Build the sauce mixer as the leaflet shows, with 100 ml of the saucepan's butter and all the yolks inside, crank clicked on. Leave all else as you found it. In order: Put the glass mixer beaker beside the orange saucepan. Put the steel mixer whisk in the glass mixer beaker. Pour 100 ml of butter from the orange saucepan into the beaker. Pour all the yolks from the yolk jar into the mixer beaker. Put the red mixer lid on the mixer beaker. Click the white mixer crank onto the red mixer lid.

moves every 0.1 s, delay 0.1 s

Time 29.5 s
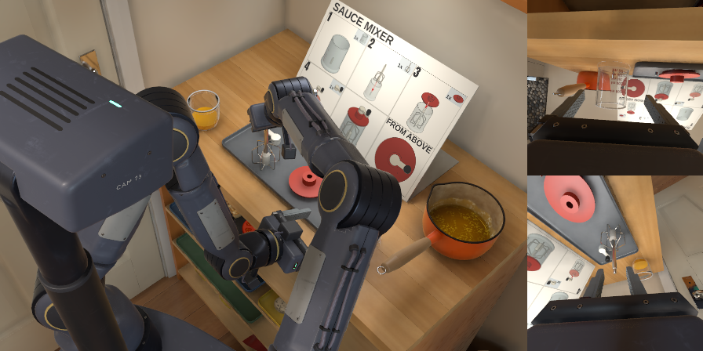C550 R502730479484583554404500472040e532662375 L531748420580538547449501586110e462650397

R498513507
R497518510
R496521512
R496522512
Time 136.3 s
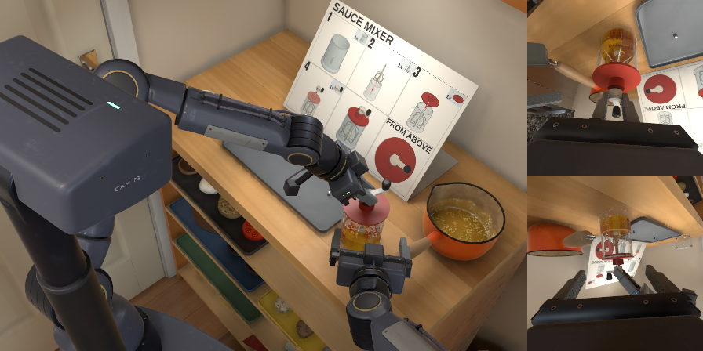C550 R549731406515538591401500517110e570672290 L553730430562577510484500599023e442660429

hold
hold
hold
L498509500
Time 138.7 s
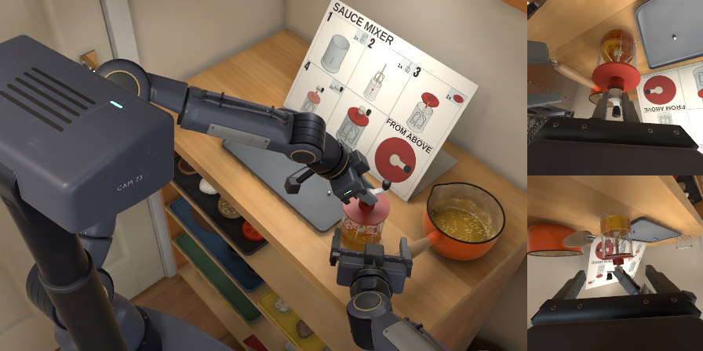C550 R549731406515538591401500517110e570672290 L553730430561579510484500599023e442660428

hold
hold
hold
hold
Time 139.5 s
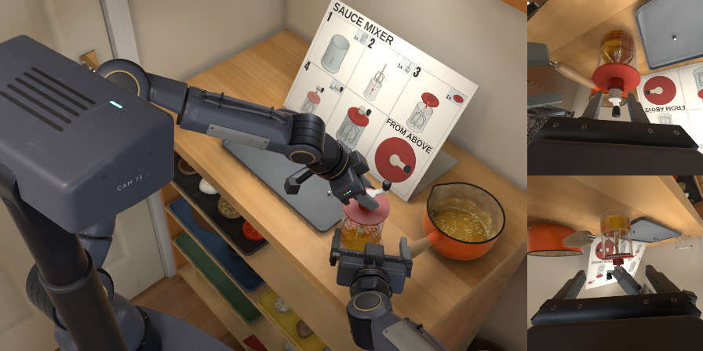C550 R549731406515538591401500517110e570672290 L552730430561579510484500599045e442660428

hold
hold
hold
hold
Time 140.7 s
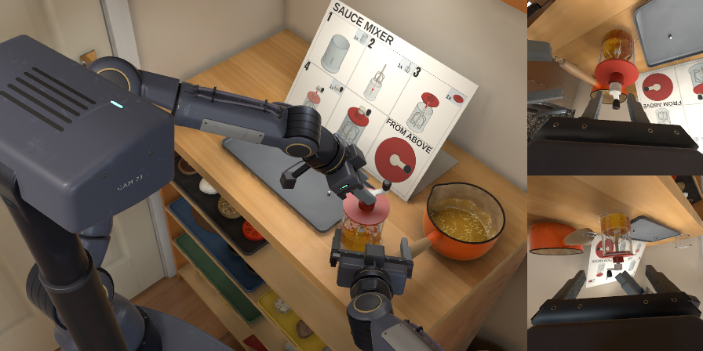C550 R549729404515538591401500517110e565668286 L549723429561579510484500599045e436656426

R497489490 L472477489
R497489489 L467481486e468486489
R497489490 L463485483e465486486
R497490491 L460487481e463485481
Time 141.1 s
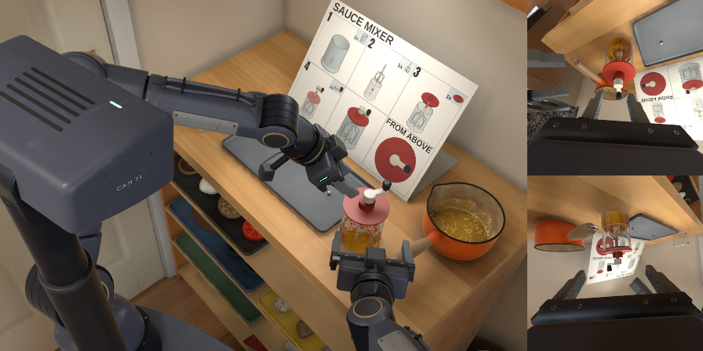C550 R548724399515538591401500517110e556664279 L537714424561579510484500599045e423650421

R497492492 L460487480e462485477
R498494494 L462488482e464487474
R499495497 L468490485e469490474
R499497498 L474492488e476493477
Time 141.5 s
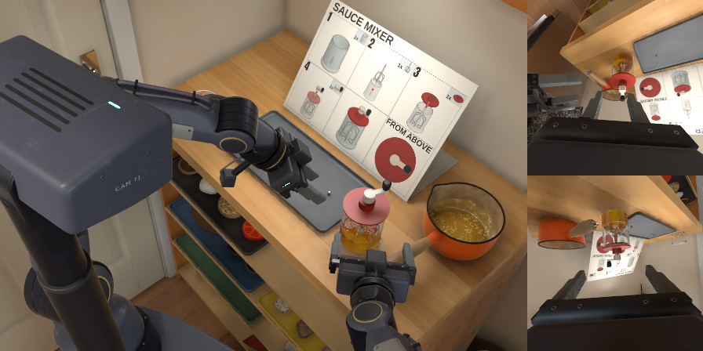C550 R548721396515538591401500516110e551662275 L521709417561579510484500599045e407644410

L484495491e485495485
L491497495
hold
hold
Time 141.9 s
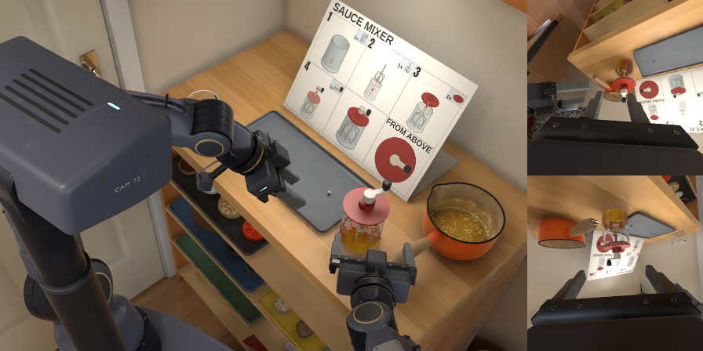C550 R548721396515538591401500516110e551663274 L515707413561579510484500599045e403642405

hold
hold
hold
hold
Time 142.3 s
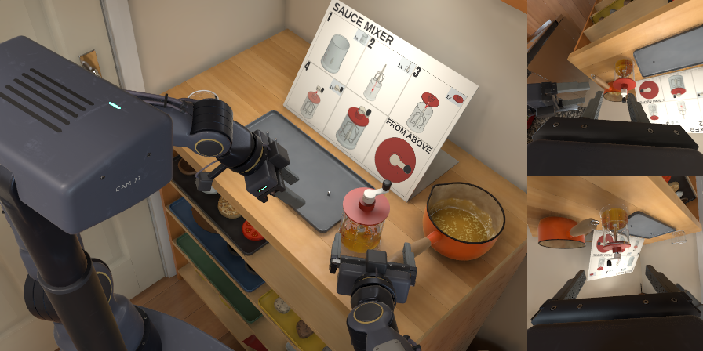C550 R548721396515538591401500516110e551663274 L515707414561579510484500599045e403643405

hold
hold
hold
hold
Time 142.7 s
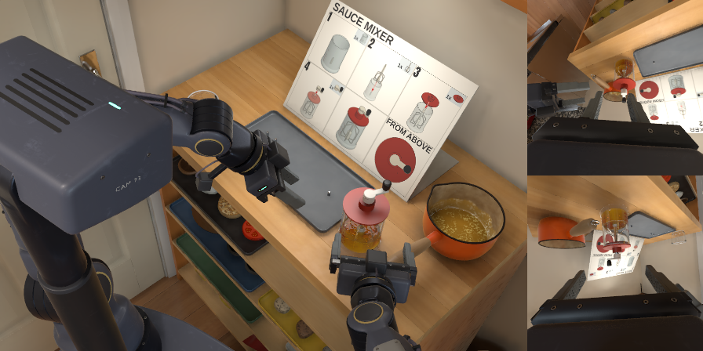C550 R548721396515538591401500517110e551663274 L515707414561579510484500599045e403643405

hold
hold
hold
hold
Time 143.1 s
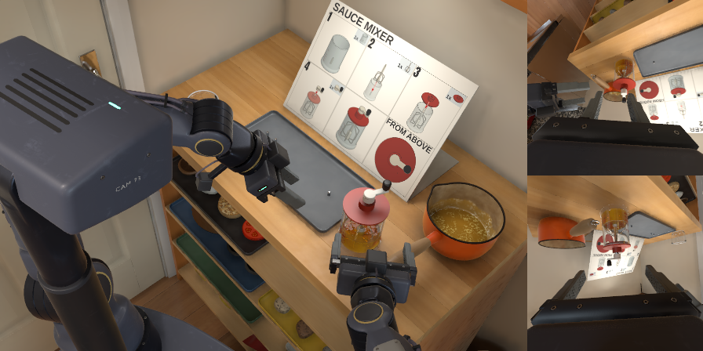C550 R548721396515538591401500517110e551663274 L515707414561579510484500599045e403643405

hold
hold
hold
hold
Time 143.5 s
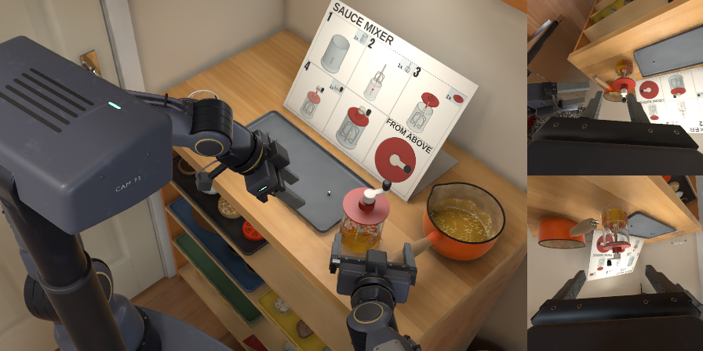C550 R548721396515538591401500517110e551663274 L515707414561579510484500599045e403643405

hold
hold
hold
hold
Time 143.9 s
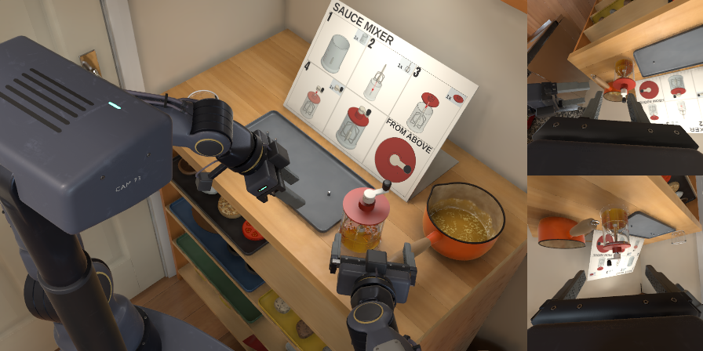C550 R548721396515538591401500517110e551663274 L515707414561579510484500599045e403643405

hold
hold
hold
hold
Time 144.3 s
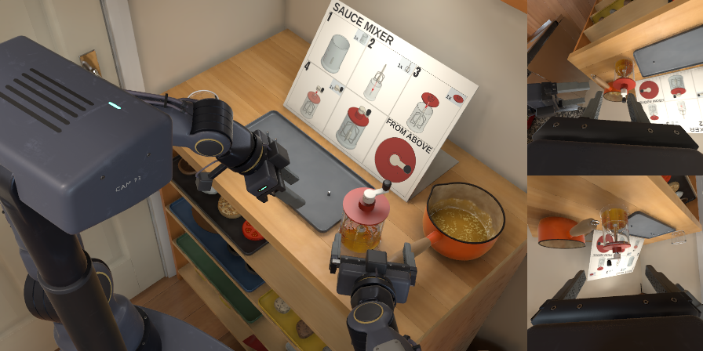C550 R548721396515538591401500517110e551663274 L515707414561579510484500599045e403643405

hold
hold
hold
hold
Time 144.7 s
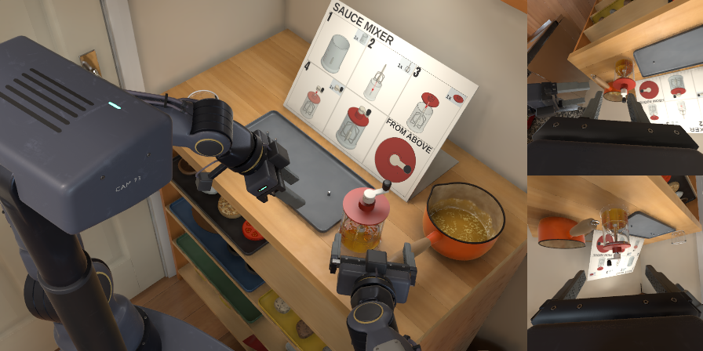C550 R548721396515538591401500517110e551663274 L515707414561579510484500599045e403643405

done
